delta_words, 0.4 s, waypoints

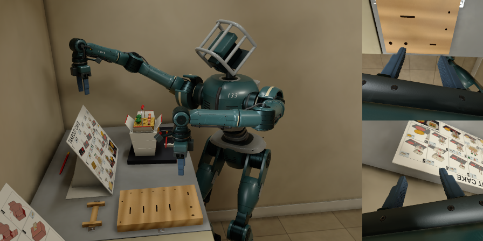R -465 476 1538, 0 100 -3, 61 -3 -79, 60. L -12 662 1132, -1 100 0, 8 0 100, 60. Base. Camera 836, -1 38 92, 100 2 0

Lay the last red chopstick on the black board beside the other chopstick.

R left 45 down 35 away 52 tipnear 6 cw 32 tipright 1 L right 0 tipright 1 B500500500
